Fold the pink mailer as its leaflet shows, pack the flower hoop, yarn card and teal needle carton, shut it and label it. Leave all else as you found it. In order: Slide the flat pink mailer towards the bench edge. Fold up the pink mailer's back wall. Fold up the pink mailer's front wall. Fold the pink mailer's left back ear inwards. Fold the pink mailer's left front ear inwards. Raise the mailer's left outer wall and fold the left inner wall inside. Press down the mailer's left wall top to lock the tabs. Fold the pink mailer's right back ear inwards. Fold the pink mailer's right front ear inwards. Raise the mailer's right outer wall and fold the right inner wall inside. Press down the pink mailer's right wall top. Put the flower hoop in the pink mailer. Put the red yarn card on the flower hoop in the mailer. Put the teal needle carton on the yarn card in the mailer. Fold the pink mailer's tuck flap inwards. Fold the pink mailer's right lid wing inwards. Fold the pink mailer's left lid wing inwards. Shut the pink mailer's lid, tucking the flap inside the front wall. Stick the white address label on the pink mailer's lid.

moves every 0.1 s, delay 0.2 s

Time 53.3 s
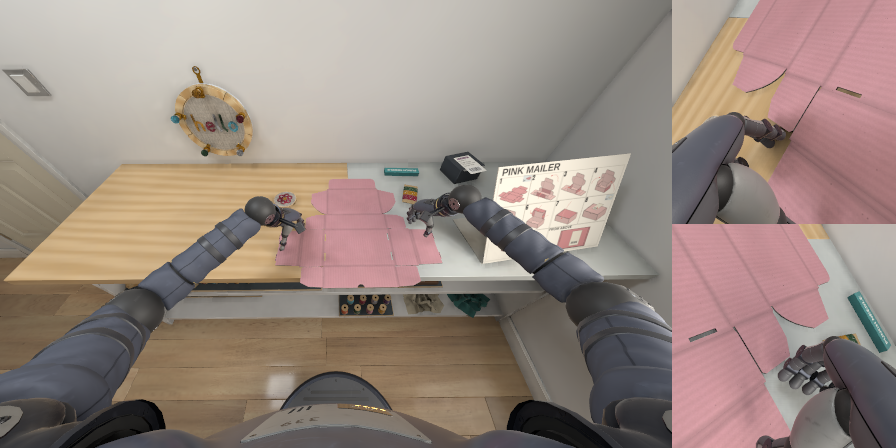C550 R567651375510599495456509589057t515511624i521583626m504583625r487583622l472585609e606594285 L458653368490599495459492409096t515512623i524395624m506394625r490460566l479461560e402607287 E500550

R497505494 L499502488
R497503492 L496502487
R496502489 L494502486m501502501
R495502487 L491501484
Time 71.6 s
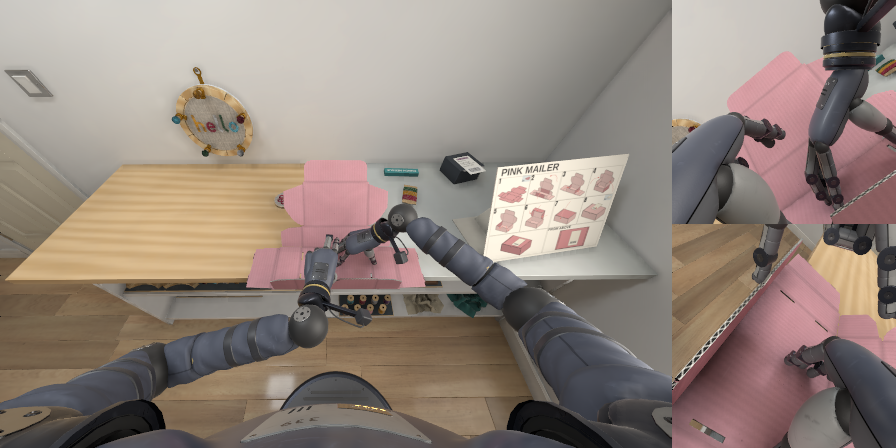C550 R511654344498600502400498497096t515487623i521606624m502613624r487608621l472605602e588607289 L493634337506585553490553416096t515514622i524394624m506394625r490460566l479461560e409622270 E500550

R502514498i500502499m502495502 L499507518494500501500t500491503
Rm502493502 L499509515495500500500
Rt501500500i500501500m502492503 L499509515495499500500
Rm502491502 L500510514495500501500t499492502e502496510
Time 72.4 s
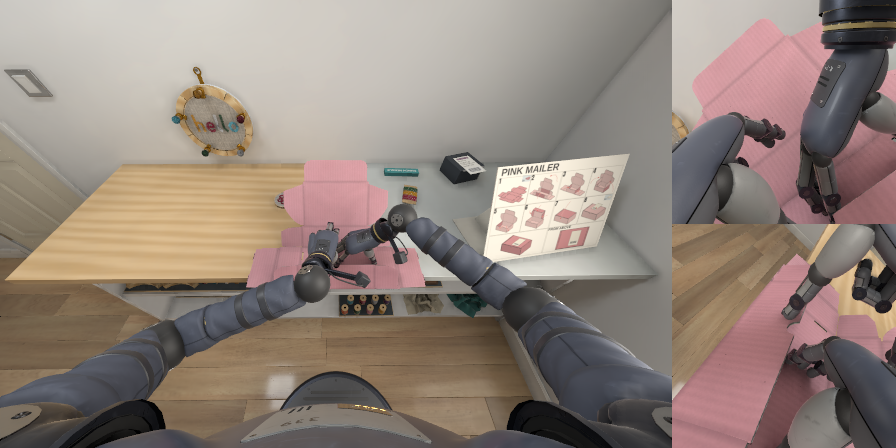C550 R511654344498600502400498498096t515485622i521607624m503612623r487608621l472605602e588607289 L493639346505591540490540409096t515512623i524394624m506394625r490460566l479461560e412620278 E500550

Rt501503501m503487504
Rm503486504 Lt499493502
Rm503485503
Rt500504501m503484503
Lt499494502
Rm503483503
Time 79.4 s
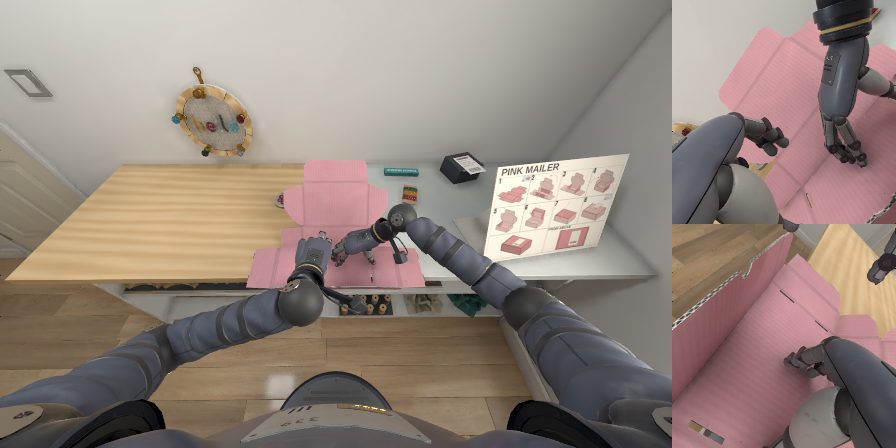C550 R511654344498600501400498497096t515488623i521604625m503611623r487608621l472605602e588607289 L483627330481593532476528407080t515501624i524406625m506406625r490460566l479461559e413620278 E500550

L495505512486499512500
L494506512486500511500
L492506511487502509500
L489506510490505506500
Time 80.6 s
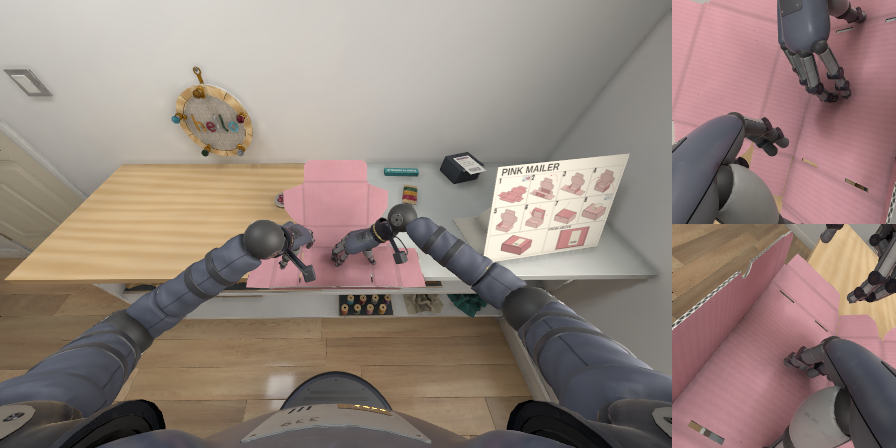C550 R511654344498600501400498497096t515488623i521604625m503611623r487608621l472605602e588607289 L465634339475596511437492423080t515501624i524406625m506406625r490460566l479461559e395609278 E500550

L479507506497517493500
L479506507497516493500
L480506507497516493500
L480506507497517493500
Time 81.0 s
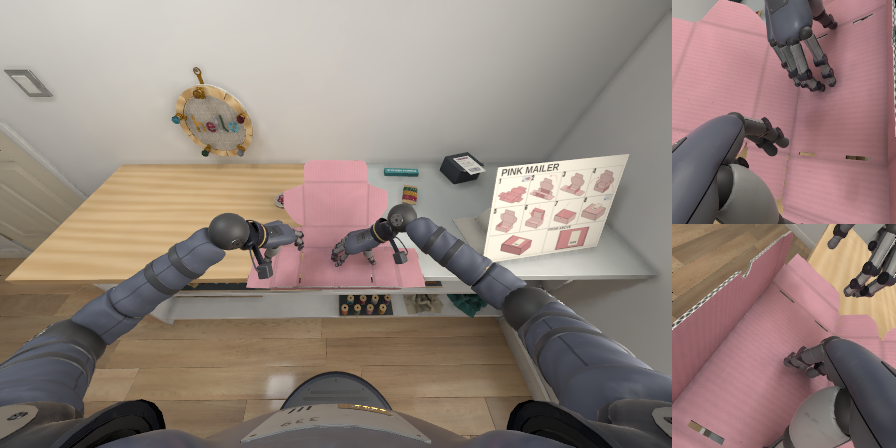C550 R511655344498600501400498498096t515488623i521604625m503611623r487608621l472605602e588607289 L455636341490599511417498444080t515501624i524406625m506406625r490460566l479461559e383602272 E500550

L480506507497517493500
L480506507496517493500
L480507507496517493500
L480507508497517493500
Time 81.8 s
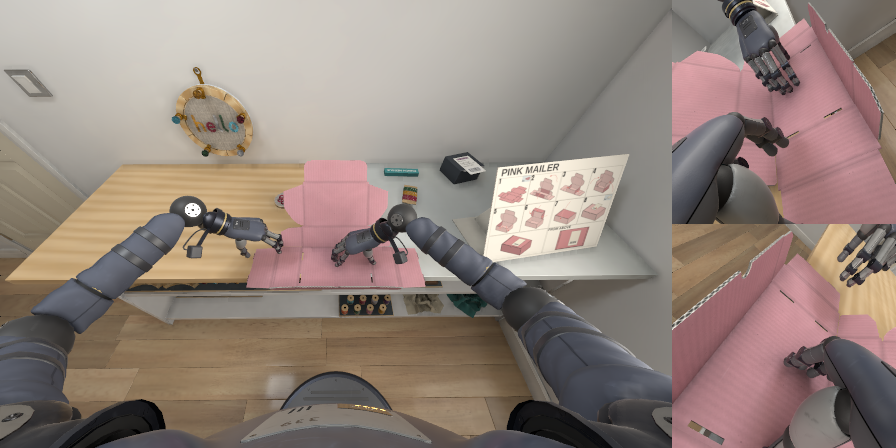C550 R511655344498600501400498497096t515488623i521604625m503611623r487608621l472605602e588607289 L439641346513599502402513488080t515501624i524406625m506406625r490460566l479461559e379596274 E500550

L485521547500500505500
L486520547500500505500
L492515545
L500509540
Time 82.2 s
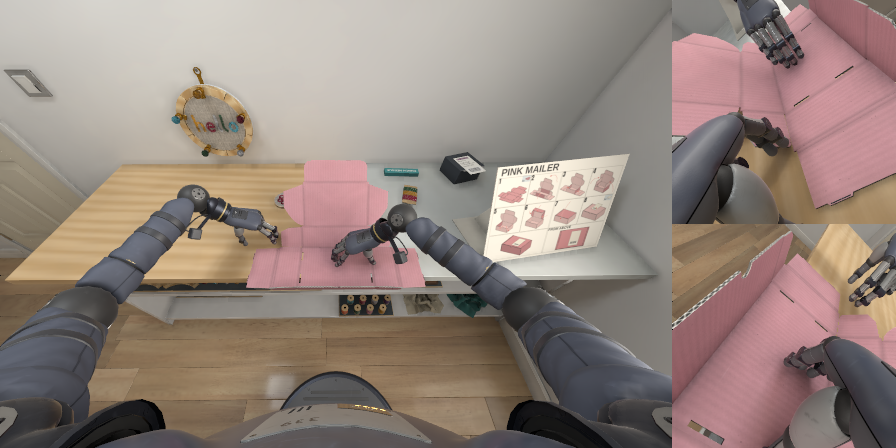C550 R511655344498600501400498497096t515488623i521604625m503611623r487608621l472605602e588607289 L432649364508600501401509491080t515501624i524406625m506406625r490460566l479461559e391596289 E500550

L513503525
L522499509
L522497495500498501500
L517495487500497500500
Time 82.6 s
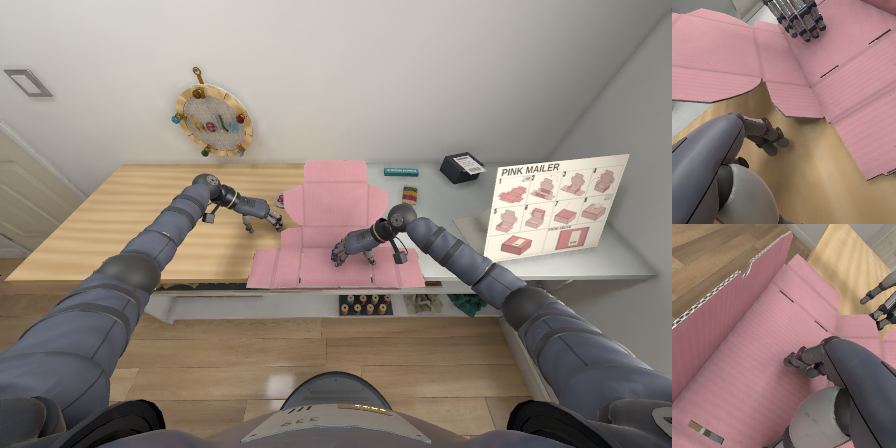C550 R511655344498600501400498497096t515488623i521604625m503611623r487608621l472605602e588607289 L438650375507600501401507491080t515501624i524406625m506406625r490460566l479461559e402594300 E500550

L509494481500497498500
L505493477500496497500
L506493476501495495500e475507473
L509492478501494494500
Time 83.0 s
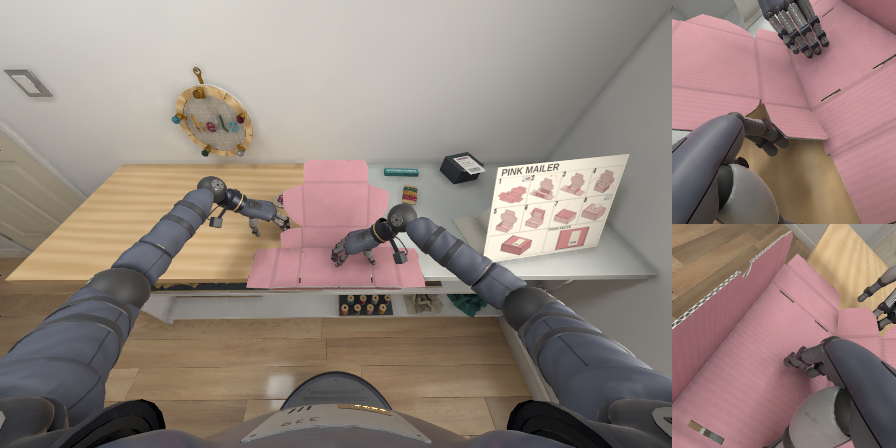C550 R511655344498600501400498497096t515488623i521604625m503611623r487608621l472605602e588607289 L442647367509600502401509486080t515501624i523406626m506406625r490460566l479461559e395598291 E500550

L513493480500491495500
L517494482500488496500
L520494484500486498500
L521495485500485500500
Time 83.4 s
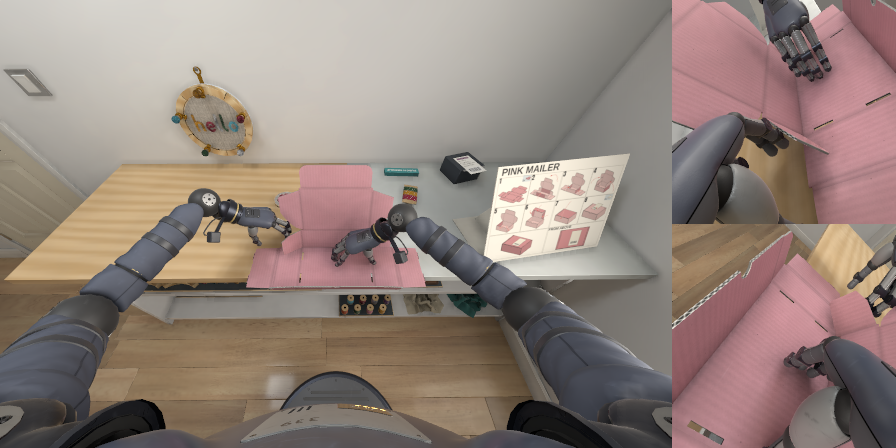C550 R511654344498600501400498497096t515488623i521604625m503611623r487608621l472605602e589607289 L447644357516599505405517473079t515501624i523407626m506406625r490460566l479461559e386600279 E500550

L524499488499485501500i501498499
L526502493498485502500
L528503496498485503500i501497500
L527505496498487503500i500499500m501498500
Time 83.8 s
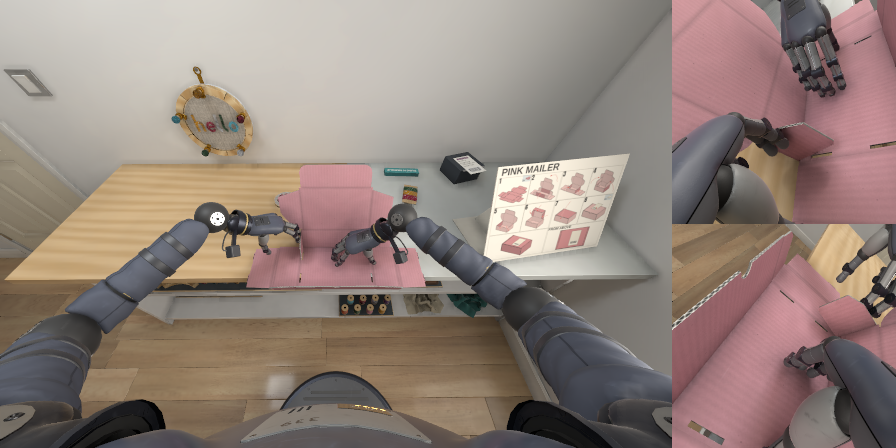C550 R511654344498600501400498497096t515488623i521604625m503610623r487608621l472605602e589607290 L459642352512599508415515449079t515501624i524405625m505408625r490460566l479461559e384602275 E500550

L517504498498492502500i499501500
Lm501498500
hold
L500501502500500500500
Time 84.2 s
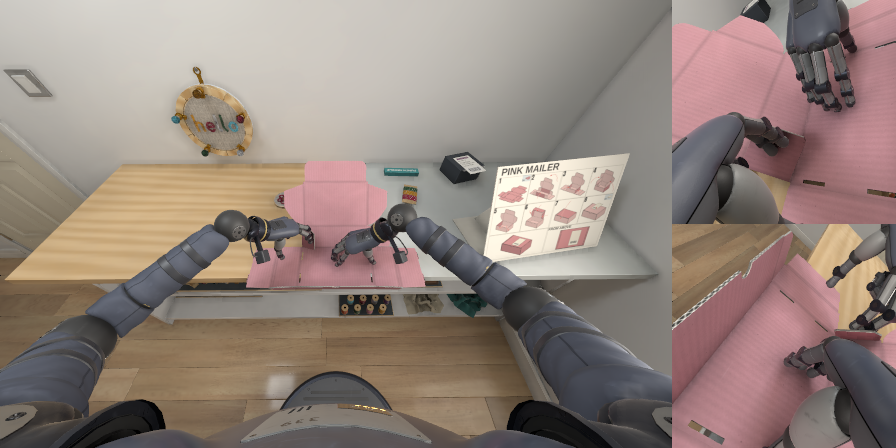C550 R511654344498600501400498497096t515488623i521604625m503611623r487608621l472605602e588607289 L464643350509599507421512440080t515501624i523406625m506406626r490460566l479461559e387605275 E500550

L500501502
hold
L502502502
L511505501499496501500
L521508501498491502500
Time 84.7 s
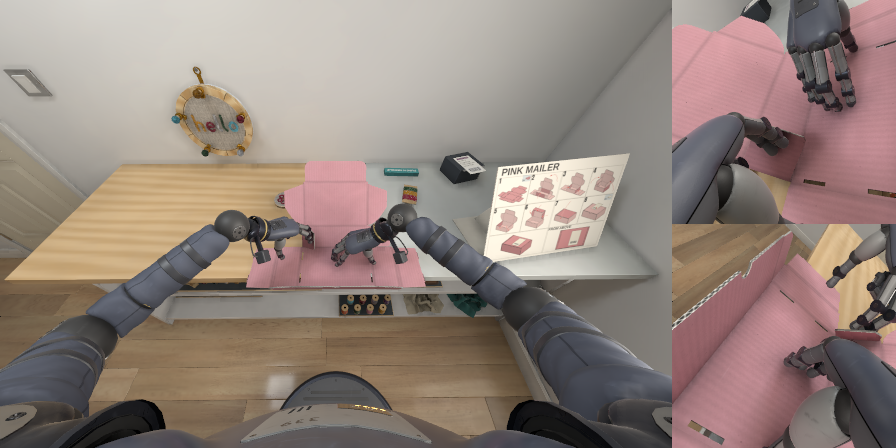C550 R511654344498600501400498497096t515488623i521604625m503611623r487608621l472605602e588607289 L464643351509599507421512440080t515501624i523406625m507406626r490460566l479461559e388605275 E500550

L520510503498491503500
L515509507498494502500m500499499
L508506507
hold
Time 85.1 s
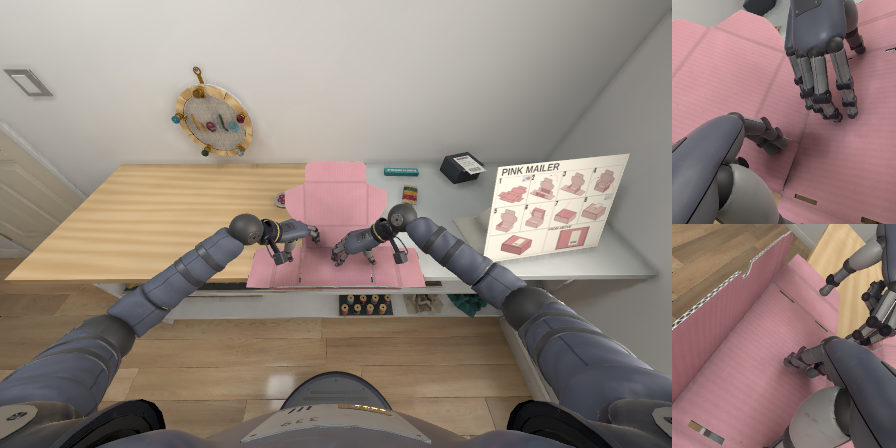C550 R511654344498600501400498498096t515488623i521604625m503611623r487608621l472605602e588607290 L471646351506600506427508432080t515501624i523406625m507406625r490460566l479461559e395610278 E500550

L496499501500502500500
L489496500501505499500
L477492499502511497500
L467490500503515495500m499499501
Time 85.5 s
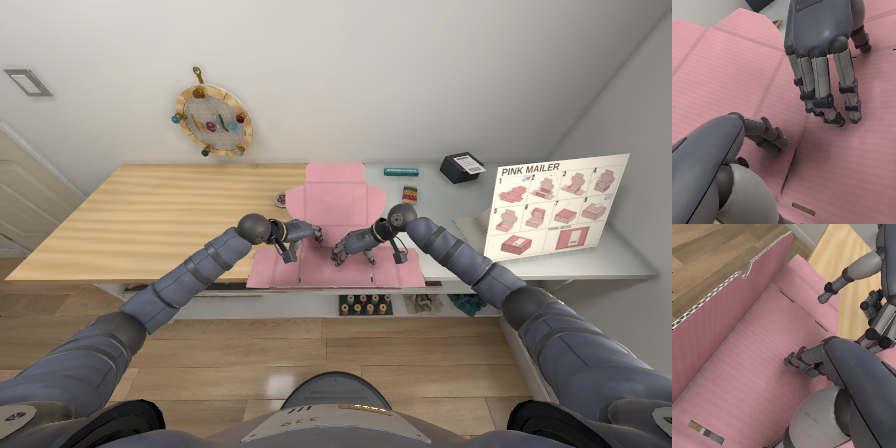C550 R511654344498600501400498497096t515488623i521604625m503611623r487608621l472605602e588607289 L472646352506600505427508432080t515501624i523406625m507406624r490460566l479461559e394608278 E500550

L462491505503516494500
L462495506504516495500m500501500
L465500496505515498500m500501500
L468505481506512501500
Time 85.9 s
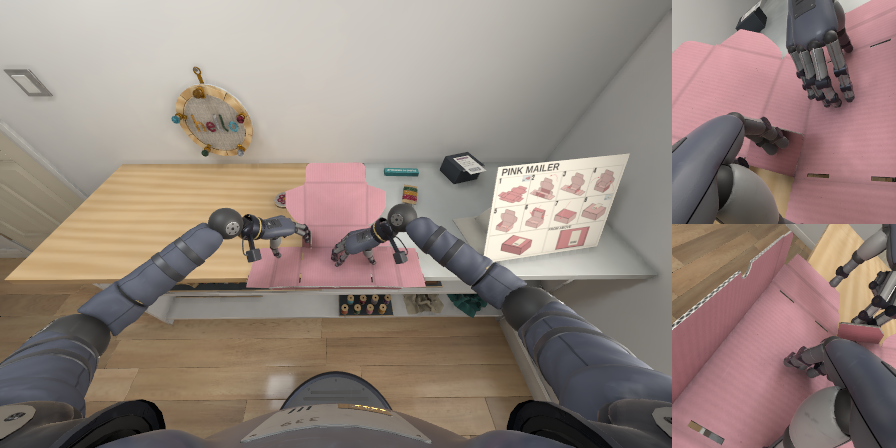C550 R511654344498600501400498497096t515488623i521604625m503611623r487608621l472605602e589607289 L455642352515598509413518453081t515501624i523406625m506405625r490460566l479461559e383600274 E500550

L470510468508510504500
L472512460509509506500
L473513457509508507500
L474514457509508507500
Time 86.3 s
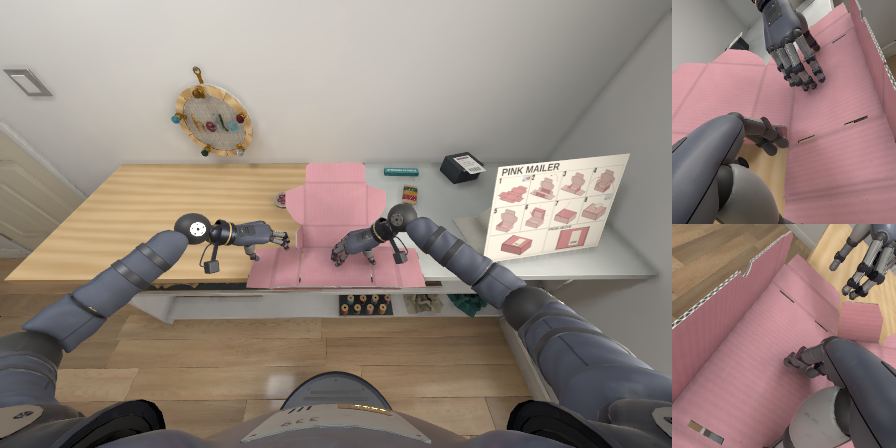C550 R511654344498600501400498497096t515488623i521604625m503611623r487608621l472605602e588607289 L442645340512597519406518470080t515501624i523406625m506405625r490460566l479461559e372594260 E500550

L475514458509508507500
L477514458510507507500
L487514460511504507500
L499513463511502506500
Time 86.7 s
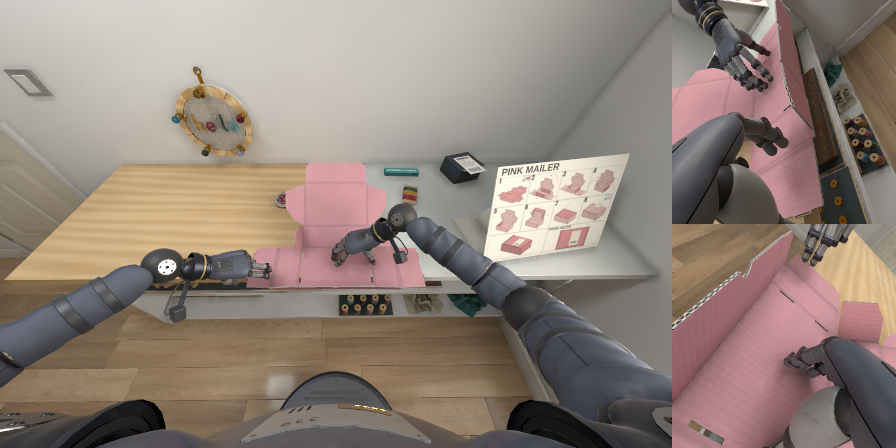C550 R511654344498600501400498497096t515488623i521604625m503611623r487608621l472605602e588607289 L430651320505594533402511484080t515501624i523406625m506405625r490460566l479461559e362578244 E500550

L514509476507502504500
L525504491503501501500
L530501501501500500500
L529499507
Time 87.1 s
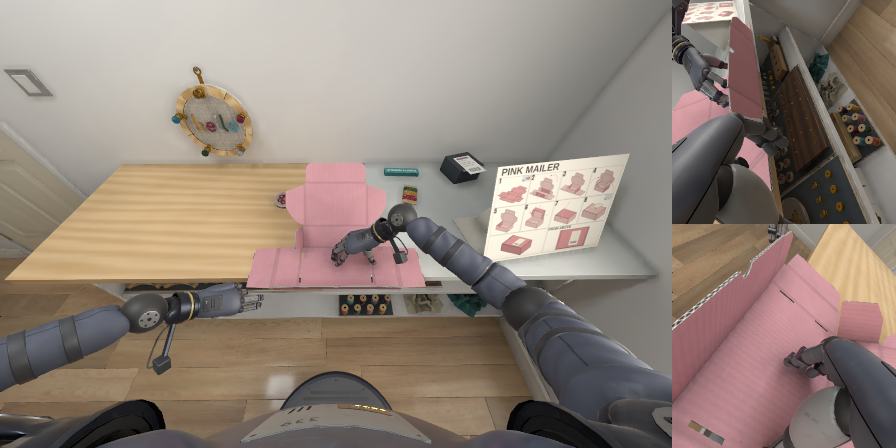C550 R511654344498600501400498498096t515488623i521604625m503611623r487608621l472605602e588607290 L433654310500590543401506487080t515501624i523406625m506405625r490460566l479461559e360574240 E500550

L518497515498500501500
L506496521497500500500
L500495524497500500500
L500496524496500500500
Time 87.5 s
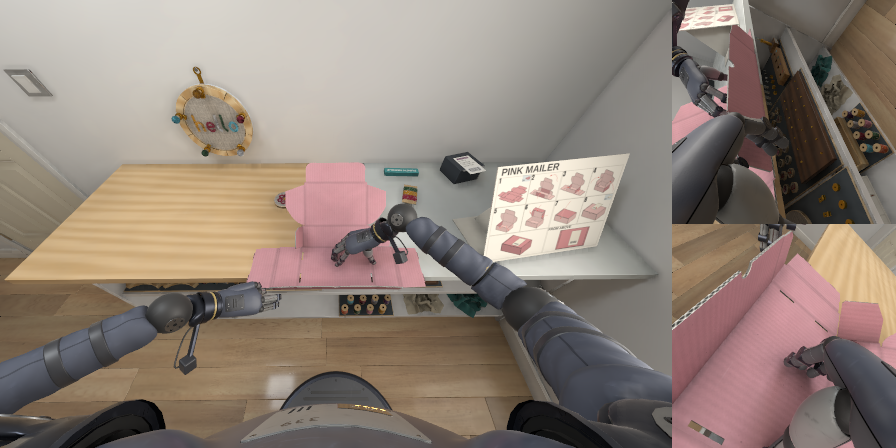C550 R511654344498600501400498498096t515488623i521604625m503611623r487608621l472605602e588607289 L443653315500591542401506487080t515501624i523406625m506405625r490460566l479461559e365586242 E500550

L503497524496500498500
L506498523496501497500
L509496519492500495500
L511494516487499494500
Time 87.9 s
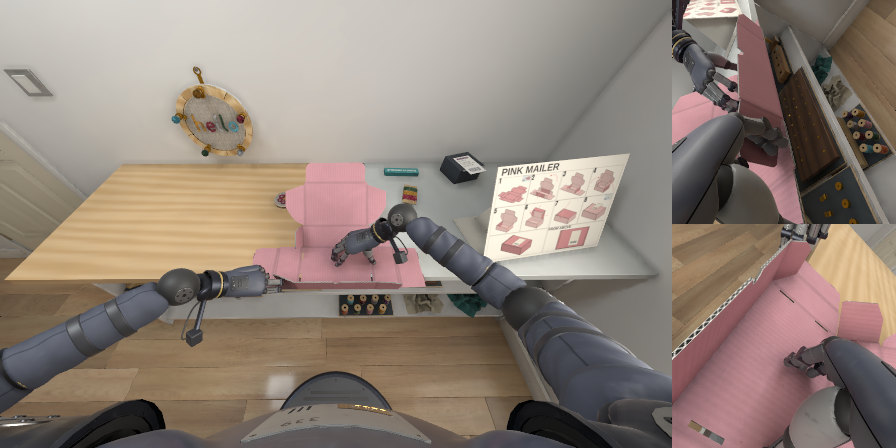C550 R511654344498600501400498498096t515488623i521604625m503611623r487608621l472605602e588607289 L444651323501593537401507487080t515501624i523406625m507406625r490460566l479461559e368591249 E500550

L513492515484498494500
L515492516483497495500
L517493516484497498500
L520494515486496500500
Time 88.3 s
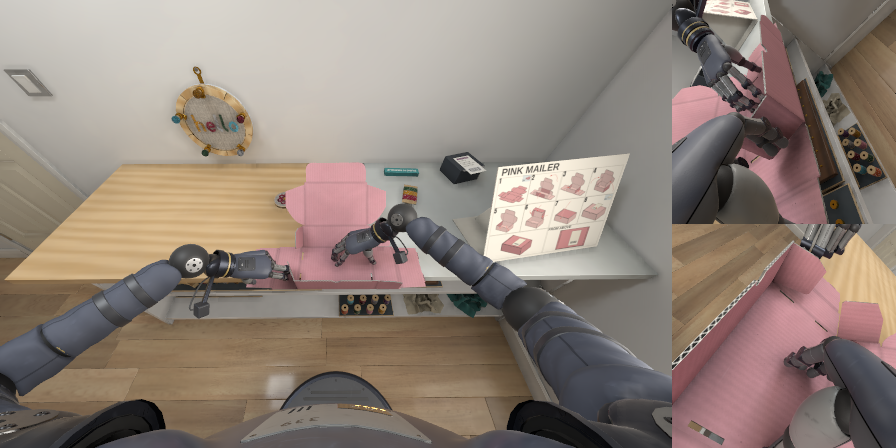C550 R511654344498600501400498497096t515488623i521604625m503611623r487608621l472605602e589607289 L449648329509598519402512484080t515501624i523406625m506406625r490460566l479461559e374597259 E500550

L523497507491495503500
L525500499496494504500
L525503492498494504500
L523505488499495504500i501499500
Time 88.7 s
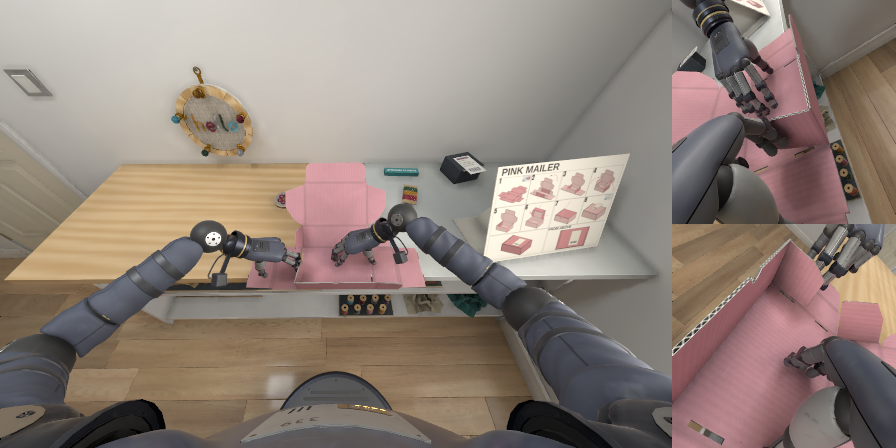C550 R511654344498600501400498497096t515488623i521604625m503611623r487608621l472605602e588607289 L459646332507600502404507474080t515501624i523407625m506406625r490460566l479461559e381602268 E500550

L518505487500496503500
L513505487500496502500
L509505489499497501500i501498500
L506504491499498500500
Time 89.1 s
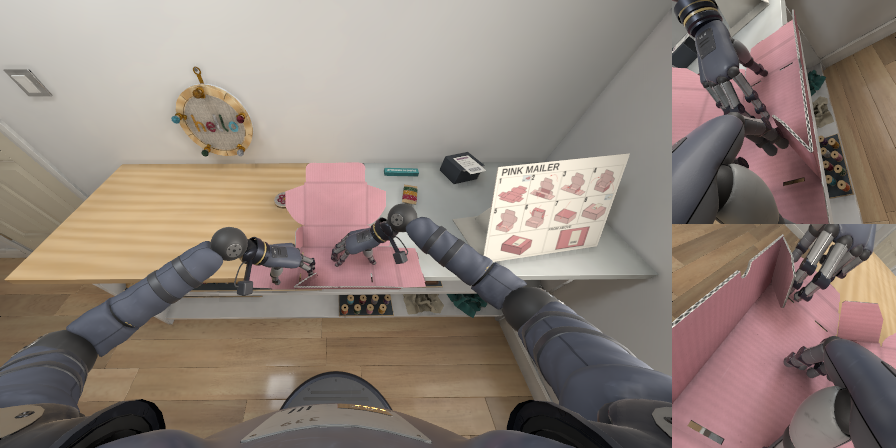C550 R511654344498600501400498497096t515488623i521604625m503611623r487608621l472605602e588607289 L467648326502600501406502467080t515501624i524407625m506406625r490460566l479461559e384605268 E500550

L504503495i500498501
L500501501
L492497512501503498500
L483493520501505496500i500501500
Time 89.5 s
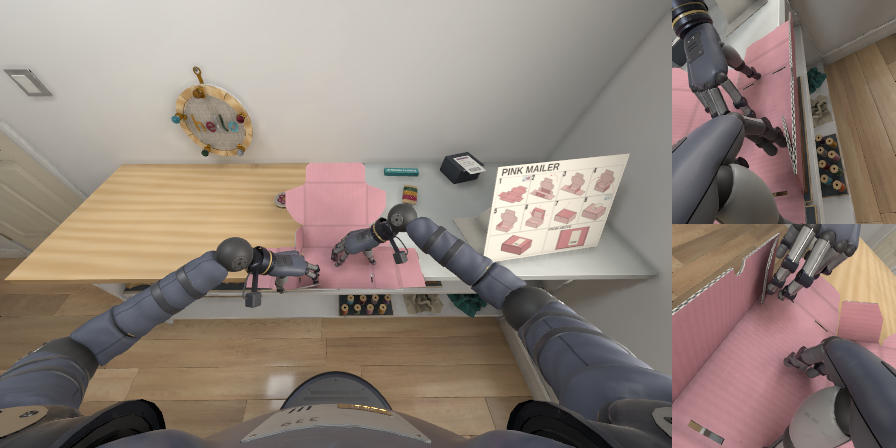C550 R511654344498600501400498497096t515488623i521604625m503611623r487608621l472605602e588607289 L469649323502600501406502465081t515501624i524404626m506406625r490460566l479461559e384606267 E500550

L474491518502504495500
L468491512502502494500
L463492505502499493500
L464493501502498492500
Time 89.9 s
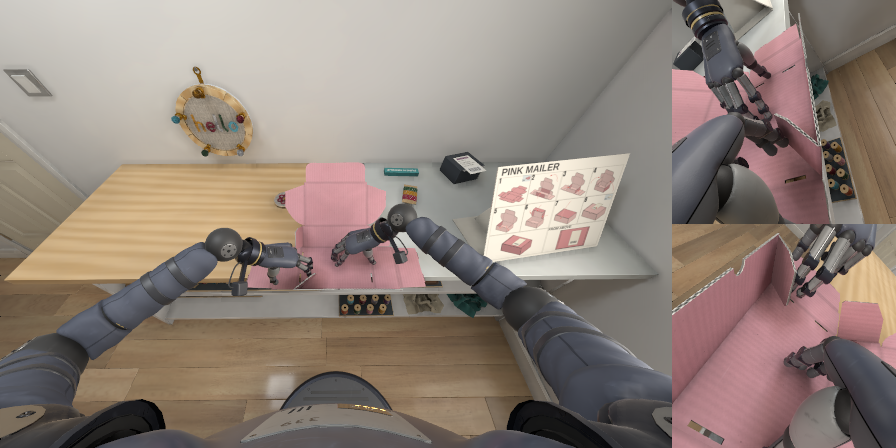C550 R511654344498600501400498497096t515488623i521604625m503611623r487608621l472605602e588607289 L459645329509600503405510471080t515501624i524405626m506406625r490460566l479461559e378600265 E500550

L478496501
L493500502500499499500
hold
hold
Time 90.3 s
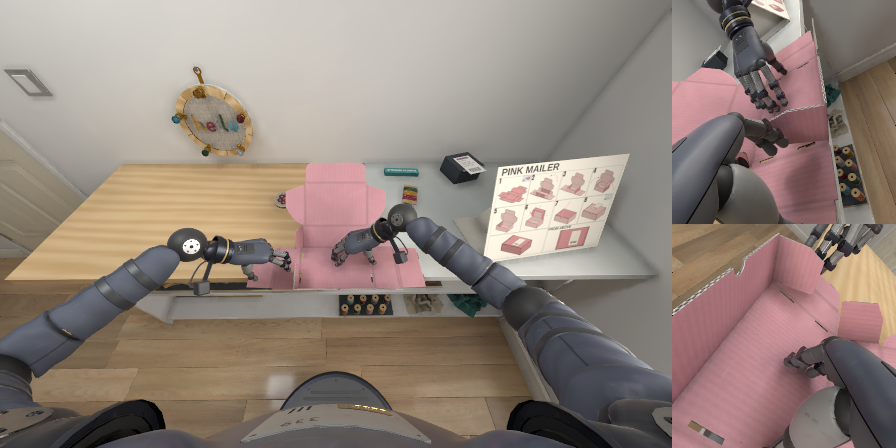C550 R511654344498600502400498498096t515488623i521604625m503610623r487608621l472605602e589607290 L449643330517598506406518469080t515501624i524405626m506406625r490460566l479461559e372595259 E500550

hold
hold
R504506498 Lt500504500i500496499m500496500
R503499498 Lt500512499i500491499m500488500
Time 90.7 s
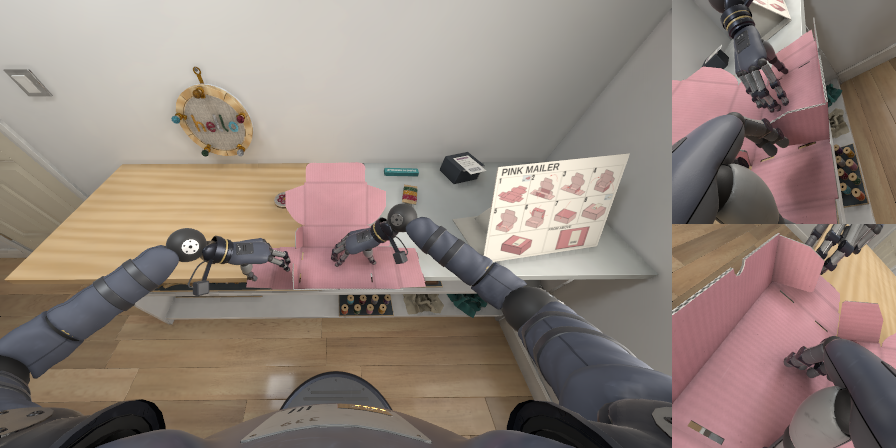C550 R511654344498600501400498497096t515488623i521604625m503611623r487608621l472605602e588607289 L449643330516599506407517469081t515501624i524405626m506406625r490460566l479461559e372595259 E500550

R501488497 L500500501
R498476495t500499500 Li500494499
R494463491500501499500i501502499
R491458488500503500500t500499500 Li500498499
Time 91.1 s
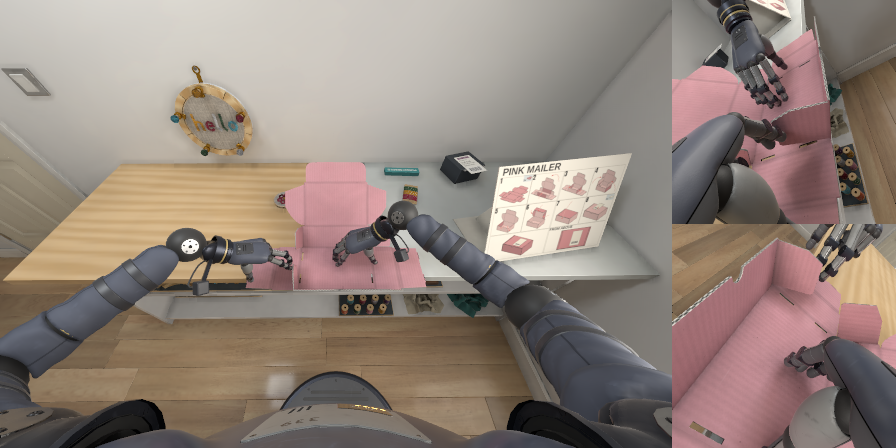C550 R511649342501600500400501497096t515488623i520604625m504607625r487608621l472605602e589605290 L449643329516599505407517469096t515512623i524396625m506394625r490460566l479461559e372595258 E500550

R492468488500508500500 Li500499500
R494482489499513499500
R495492488499516499500
R496495488500517499500
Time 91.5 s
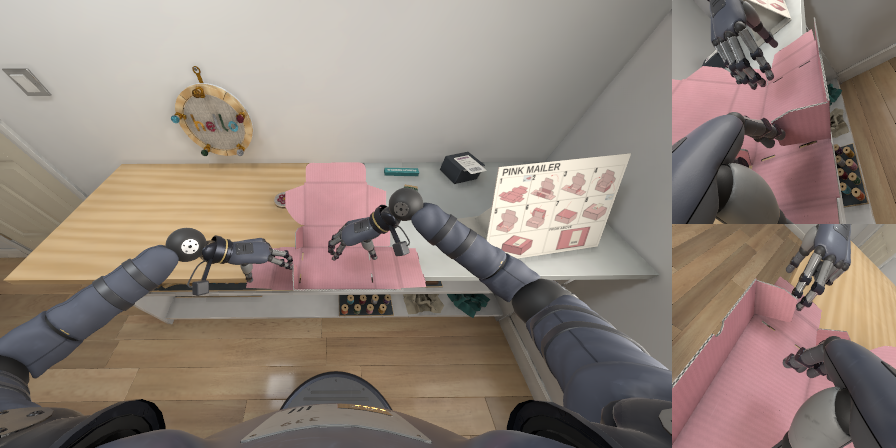C550 R508635337501600500400501509096t515488623i521602625m504607625r487608621l472605602e592603290 L449643329516599505407517469096t515512623i524394624m506394625r490460566l479461559e372595258 E500550

R496496489500517499500
R495497489499517499500
R496497489499517498500
R496497489499518498500
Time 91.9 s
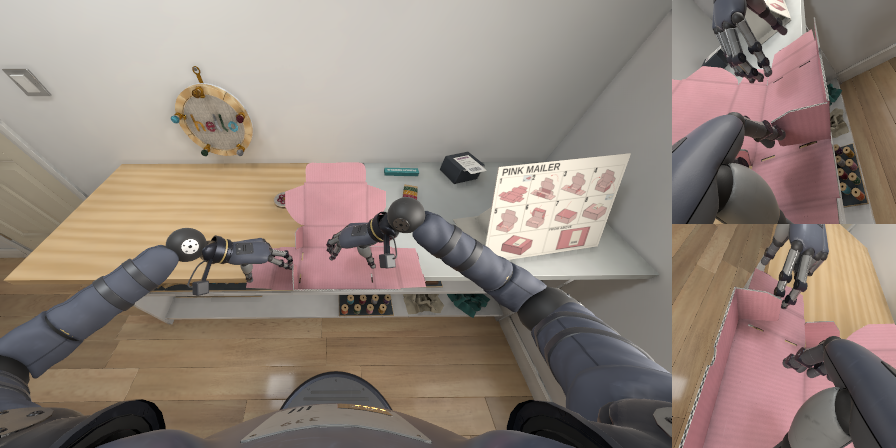C550 R506633332503600499406503535096t515488623i521602625m504607625r487608621l472605602e593605287 L449643329516599505407517469096t515512623i524394624m506394625r490460566l479461559e372595258 E500550

R496496489500518499500
R497497490500517500500
R498500492499517500500
R499503494498518500500
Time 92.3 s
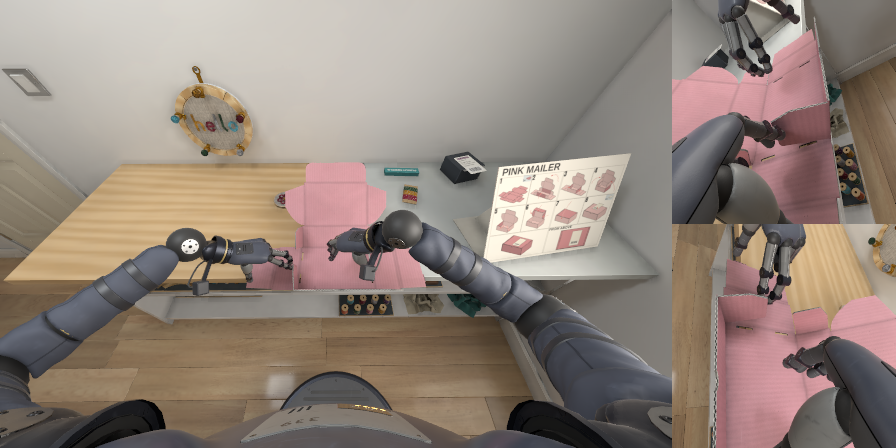C550 R504631327504600497419505559096t515488623i521602625m504607625r487608621l472605602e592608285 L449643329516599505407517469096t515512623i524394624m506394625r490460566l479461559e372595258 E500550

R499504495498517499500
R499503495499517499500 L500501502500501500500
R499502494499518500500 L500506510500506503500
R499502494499517500500 L500510519499512507500
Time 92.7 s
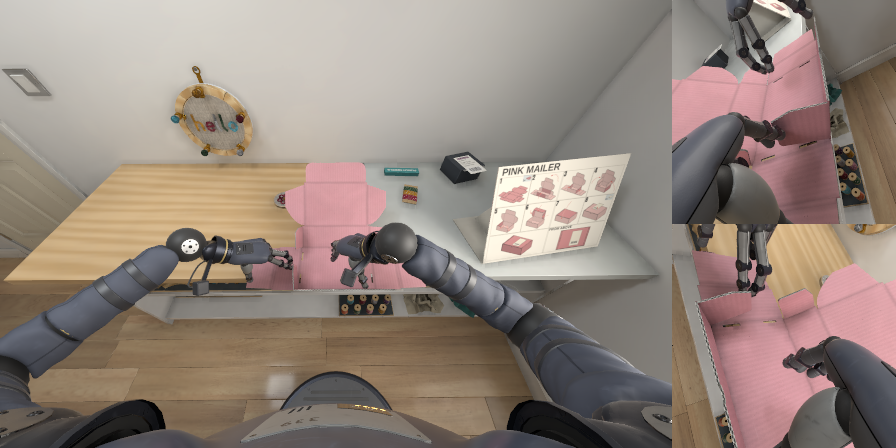C550 R504633324503600494441507580096t515488623i521602625m504607625r487608621l472605602e588612282 L449644330516599505406516471096t515512623i524394624m506394625r490460566l479461559e372595258 E500550

R500504495499517499500 L501512524498514509500
R499504495499517499500 L501512524499514508500
R499503494499517500500 L500512522499514508500
R499502494499517500500 L499512518499512507500
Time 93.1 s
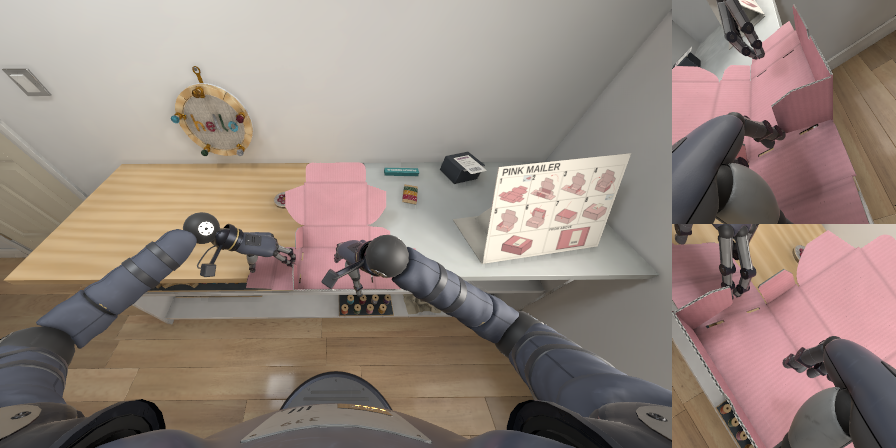C550 R503634322502600492461508592096t515488623i521602625m504607625r487608621l472605602e582617279 L448648339506600501401506488096t515512623i524394624m506394625r490460566l479461559e380599271 E500550

R499503494498517499500 L500513511500506504500
R500505495499516499500 L500513503
R500515496500510499500e497505493 L500511500500500500500
R499526498e505503490 L499511499
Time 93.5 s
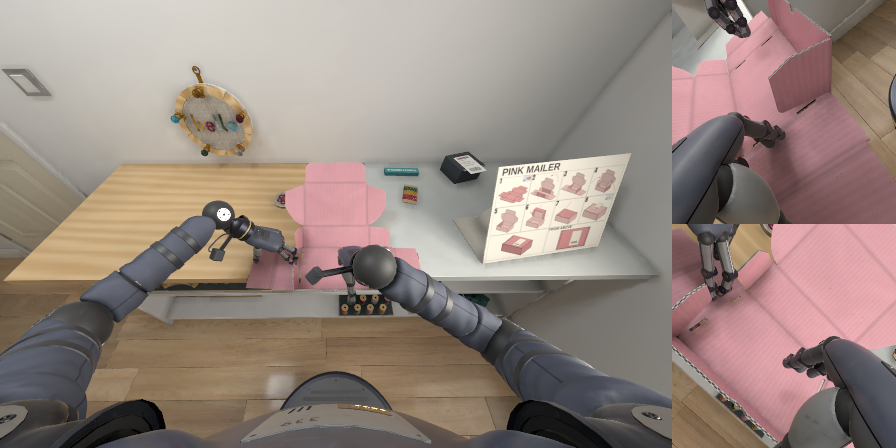C550 R503636320499600490488510599096t515488623i521602625m504607625r487608621l472605602e576621277 L448654344500600500400500499096t515512623i524394624m506394625r490460566l479461559e387601279 E500550

R500532501e508504488 L500513499m500500501
R501531502 L500515499
R501523506
R500513509 Lt500498501
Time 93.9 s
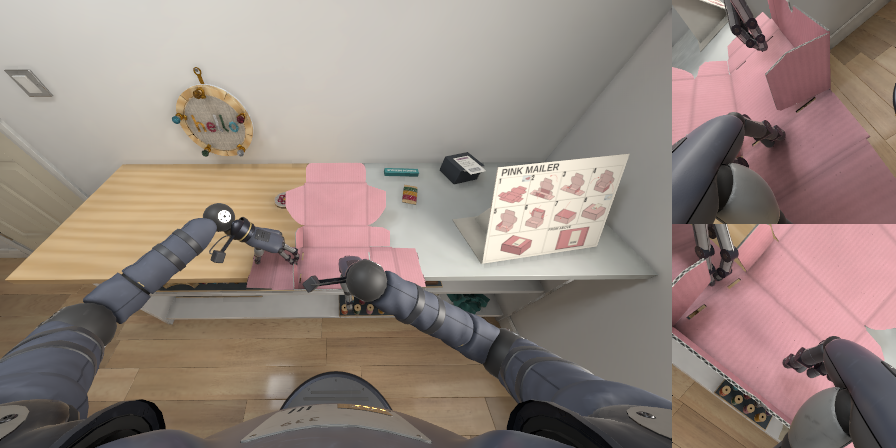C550 R503648320500600490489510599096t515488623i521602625m504607625r487608621l472605602e578622274 L448654345502600501400502499096t515514622i524394624m507394624r490460566l479461559e387602279 E500550

R500506512 Lm499499503
R500502514 Lt499497501
R500501515
R500501515
